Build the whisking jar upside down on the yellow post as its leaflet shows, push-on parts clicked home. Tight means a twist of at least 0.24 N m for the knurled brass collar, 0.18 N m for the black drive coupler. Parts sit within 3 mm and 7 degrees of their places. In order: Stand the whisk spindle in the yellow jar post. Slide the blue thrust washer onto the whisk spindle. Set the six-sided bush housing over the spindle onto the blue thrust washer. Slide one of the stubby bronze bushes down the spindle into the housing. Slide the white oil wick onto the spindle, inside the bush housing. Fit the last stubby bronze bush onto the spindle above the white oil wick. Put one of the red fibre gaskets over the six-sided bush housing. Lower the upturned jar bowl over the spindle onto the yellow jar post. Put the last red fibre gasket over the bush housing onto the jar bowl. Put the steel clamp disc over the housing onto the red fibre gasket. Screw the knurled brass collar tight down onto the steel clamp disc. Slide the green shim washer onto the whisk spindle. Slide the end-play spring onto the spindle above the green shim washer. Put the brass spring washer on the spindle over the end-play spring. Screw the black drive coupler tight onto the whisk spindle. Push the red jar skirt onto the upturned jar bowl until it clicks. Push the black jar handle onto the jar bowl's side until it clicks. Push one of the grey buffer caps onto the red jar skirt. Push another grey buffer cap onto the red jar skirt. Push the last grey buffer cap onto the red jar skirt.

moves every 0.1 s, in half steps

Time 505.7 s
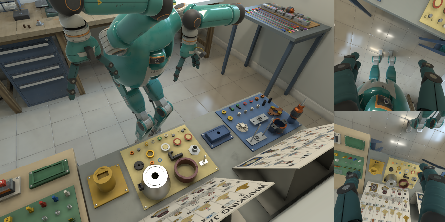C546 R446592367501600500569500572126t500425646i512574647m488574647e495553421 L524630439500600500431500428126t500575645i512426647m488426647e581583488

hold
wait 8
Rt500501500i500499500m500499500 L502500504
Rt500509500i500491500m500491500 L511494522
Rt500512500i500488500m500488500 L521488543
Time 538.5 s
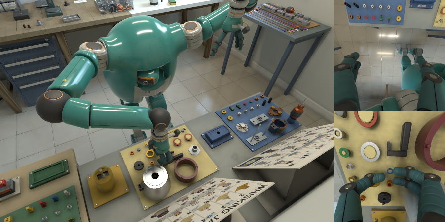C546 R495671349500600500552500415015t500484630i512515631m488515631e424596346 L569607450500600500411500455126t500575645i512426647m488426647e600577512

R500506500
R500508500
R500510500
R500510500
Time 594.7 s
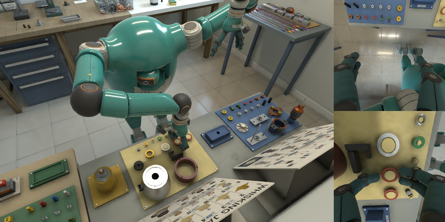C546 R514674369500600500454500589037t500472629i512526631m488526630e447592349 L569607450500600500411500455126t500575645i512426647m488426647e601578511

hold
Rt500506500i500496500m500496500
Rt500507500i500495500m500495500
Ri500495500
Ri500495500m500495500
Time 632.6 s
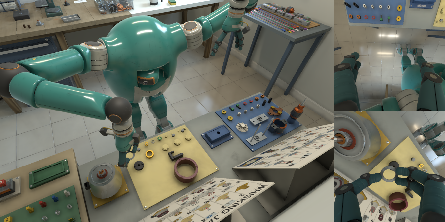C546 R469651339501600500522500598026t500476629i512520630m488519630e397581355 L569607450500600500411500455126t500575645i512426647m488426647e600578511

R420460440
R422464442e451492529
R429482446
R441504456
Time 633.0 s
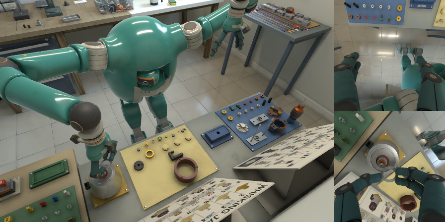C546 R452644327501600500522500598026t500476629i512520630m488519630e386580361 L569607450500600500411500455126t500575645i512426647m488426647e601578511

R463526473
R486538490
R500528500
R502512500
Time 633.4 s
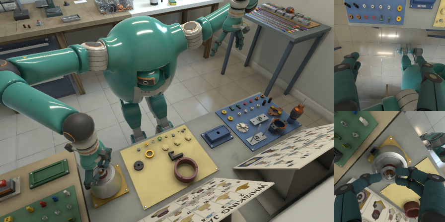C546 R447650324501600500522500598026t500476629i512520630m488519630e384582362 L569607450500600500411500455126t500575645i512426647m488426647e601578511

hold
hold
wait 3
R500500500510500498500
R500502498520500497500
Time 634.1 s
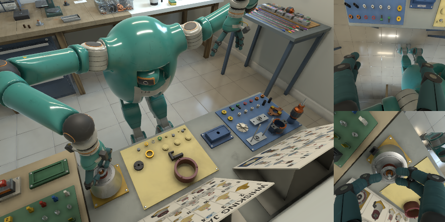C546 R447650324501600502522497598026t500476629i512520630m488519630e384583361 L569607450500600500411500455126t500575645i512426647m488426647e601578511

R500504498522500497500
R500504498518500496500
R500504500510500498500
hold
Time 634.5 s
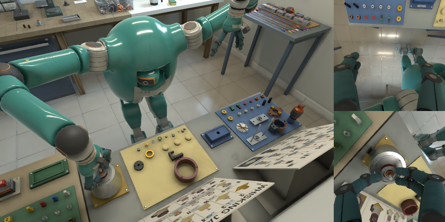C546 R447651324504599515521485597026t500476629i512520630m488519630e387584359 L569607450500600500411500455126t500575645i512426647m488426647e601578511

R500502504
R500500504
R500500504494500500500
R500500504488500500500
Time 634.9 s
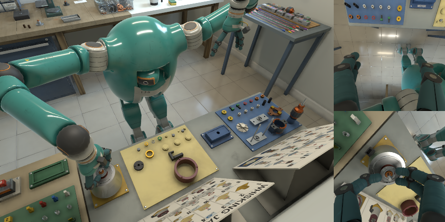C546 R447651324503599514521486597026t500476629i512520630m488519630e386584360 L569607450500600500411500455126t500575645i512426647m488426647e601578511

R500502502484500502500
R500502502484500504500
R500502500486500504500
R500504500490500502500
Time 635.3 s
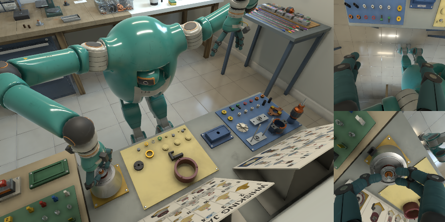C546 R447652324501600504522496598026t500476629i512520630m488519630e385583361 L569607450500600500411500455126t500575645i512426647m488426647e601578511

R500508500494500500500
R500512500i500499500m500499500
R500510498t500501500
Rt500499500i500501500m500501500
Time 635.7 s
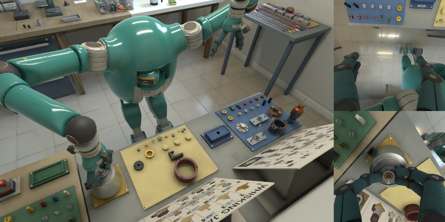C546 R447654324500600500522500598026t500476629i512520631m488519630e384584361 L569607450500600500411500455126t500575645i512426647m488426647e601578511

Rt500497500i500502500m500502500
Rt500496500i500504500m500504500
Rt500494500i500506500m500507500
Ri500508500m500508500
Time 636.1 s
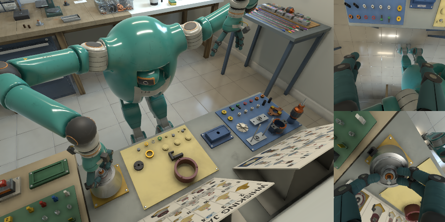C546 R447654324500600500522500598033t500472629i512523631m488522630e384584361 L569607450500600500411500455126t500575645i512426647m488426647e601578511

Ri500506500m500507500
hold
hold
hold
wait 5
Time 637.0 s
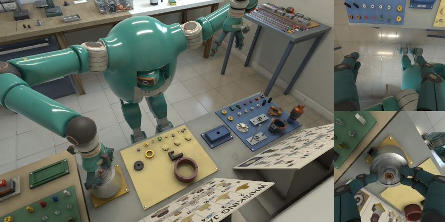C546 R447654324500600500522500598043t500469629i512529631m488529630e384584361 L569607450500600500411500455126t500575645i512426647m488426647e601578511

R500478500
R502454502500498500500t500502500i500499500m500499500
R512446510500482500500e504480504
R525456521500462500500
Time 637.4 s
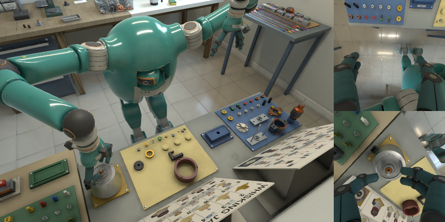C546 R448646325501600500517500599041t500470629i512529631m488529630e384581362 L569607450500600500411500455126t500575645i512426647m488426647e601578511

R541490535500438500500
R553522547500420500500
R559538550500412500500
R559540550502412500500e541504477
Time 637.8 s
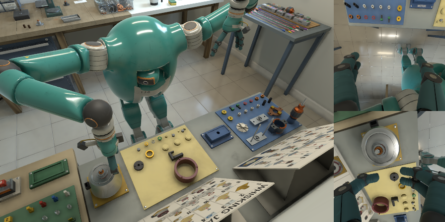C546 R459648334500600499463501593040t500471629i512528631m488528630e389582358 L569607450500600500411500455126t500575645i512426647m488426647e601578511

R559540550502410500500
R557540550500410500500
R557540550500412500500
R557540550502412500500
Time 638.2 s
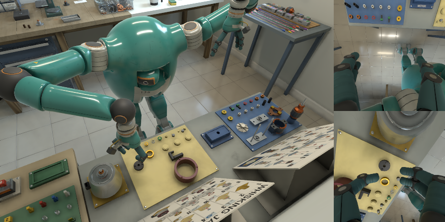C546 R471657344500600500414500551040t500471629i512528631m488528630e400584353 L569607450500600500411500455126t500575645i512426647m488426647e601578511

R559540550502412500500e561516476
R555542549500416498500e559516480
R541540537500438498500e544518485
R523538521500462500500e530518489
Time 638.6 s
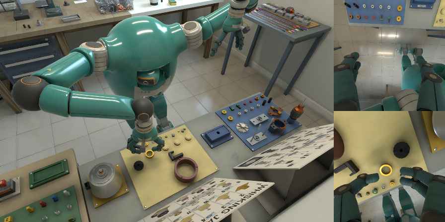C546 R483666354500600500400500495040t500471629i512528631m488528630e412588348 L569607450500600500411500455126t500575645i512426647m488426647e601578511

R510524508500484500500
hold
R500500500500500498500
hold
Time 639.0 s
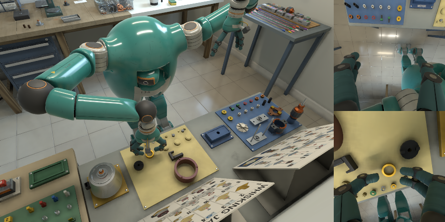C546 R484669355500600500401500487040t500471629i512528631m488528630e414589348 L569607450500600500411500455126t500575645i512426647m488426647e601578511

hold
hold
hold
R504514500500494502500
R506528500502490502500
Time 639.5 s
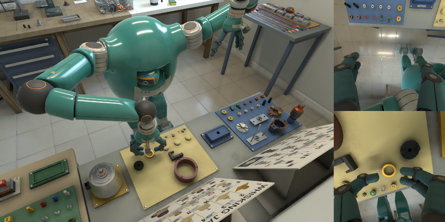C546 R484669355500600500401500487040t500471629i512528631m488528630e414590348 L569607450500600500411500455126t500575645i512426647m488426647e601578511

R506534500502492500500
R502530500
R500518500
hold
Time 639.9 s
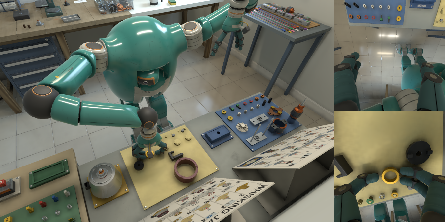C546 R485676355500600501402500482040t500471629i512528630m488528630e416593347 L569607450500600500411500455126t500575645i512426647m488426647e601578511

hold
Rt500504500i500496500m500496500
R500502500i500495500m500495500
Rt500504500m500495500
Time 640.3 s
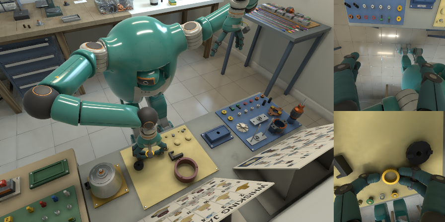C546 R485676355500600500402500482034t500474629i512525630m488525630e416593347 L569607450500600500411500455126t500575645i512426647m488426647e601578511

Rt500503500i500495500m500495500
Ri500495500m500495500
Rt500502500m500495500
Rt500499500i500501500m500499500
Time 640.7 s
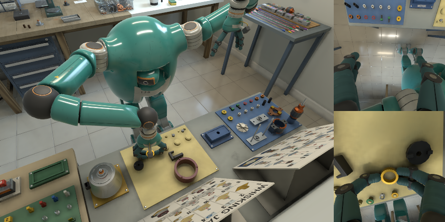C546 R485676355500600500402500482029t500475629i512521630m488522631e416593347 L569607450500600500411500455126t500575645i512426647m488426647e601578511

Rt500501499i500499499m500499499
Rt500503498i500498499m500498499
Rt500504498i500497499
Rt500505499i500495499m500496499
R500502500t500505499m500495499
hold
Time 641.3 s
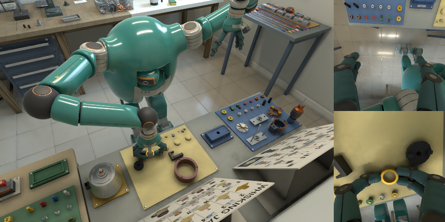C546 R485676355500600500402500482028t500476629i512521630m488521630e416593347 L569607450500600500411500455126t500575645i512426647m488426647e601578511

hold
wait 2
R500492500
R500480500
R492460492500498500500
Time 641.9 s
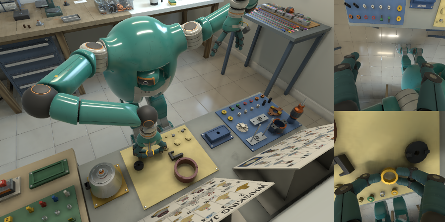C546 R485673355500600501402500482028t500476629i512521631m488521631e415592347 L569607450500600500411500455126t500575645i512426647m488426647e601578511

R482446482
R461438467500494500500
R445436453500490500500
R437436448500490500500
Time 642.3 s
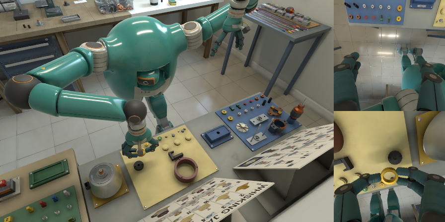C546 R476660347500600500403500477028t500476629i512521631m488521631e405587350 L569607450500600500411500455126t500575645i512426647m488426647e601578511

R435436446500490500500
R434438444500490502500e445474529
R434442444498490502500
R432450442498488500500
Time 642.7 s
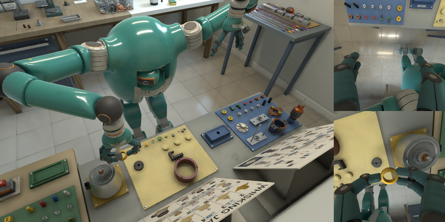C546 R461647335500600500405500470028t500476629i512521631m488521631e392582357 L569607450500600500411500455126t500575645i512426647m488426647e601578511

R428464440500488500500
R432486444500490502500
R441510452500490502500
R465530471
